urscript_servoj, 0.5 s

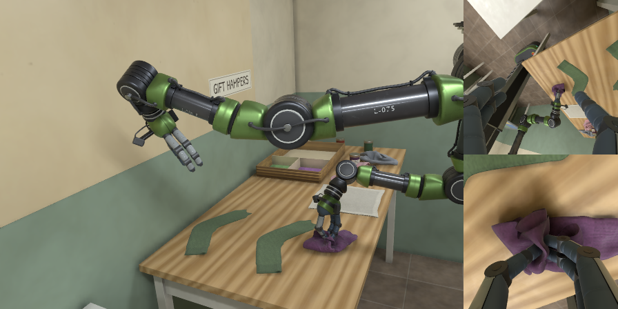R joints -6 -4 103 37 -71 124, 486 -104 819, 6 9 -99, -52 -85 -10, 1, tips 0 -6 144, 12 12 147, -12 12 147. L joints 16 75 39 38 -109 150, 716 330 1217, -42 -21 -88, 76 -62 -21, 100, tips 0 59 145, 12 -58 147, -12 -58 147. Torso joints 653. Base. Camera 163 1040 1500, 49 -82 -29, -87 -49 -8
servoj([-0.1024, -0.0703, 1.8007, 0.6491, -1.2417, 2.1615]) # right
rq_move(253) # right
set_thumb([0.000, -0.006, 0.144]) # right
set_index([0.012, 0.012, 0.147]) # right
set_middle([-0.012, 0.012, 0.147]) # right
servoj([0.2877, 1.3020, 0.6738, 0.6615, -1.8947, 2.6153]) # left
rq_move(54) # left
set_thumb([0.000, 0.059, 0.145]) # left
set_index([0.012, -0.058, 0.147]) # left
set_middle([-0.012, -0.058, 0.147]) # left
set_torso([0.653])
set_base([0.000, 0.000, 0.0000])

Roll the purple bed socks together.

servoj([-0.1024, -0.0706, 1.8001, 0.6487, -1.2408, 2.1611]) # right
rq_move(160) # right
set_thumb([0.000, -0.034, 0.145]) # right
set_index([0.012, 0.030, 0.146]) # right
set_middle([-0.012, 0.030, 0.146]) # right
servoj([0.2877, 1.3026, 0.6727, 0.6621, -1.8943, 2.6153]) # left
rq_move(52) # left
set_base([0.000, 0.000, -0.0002])
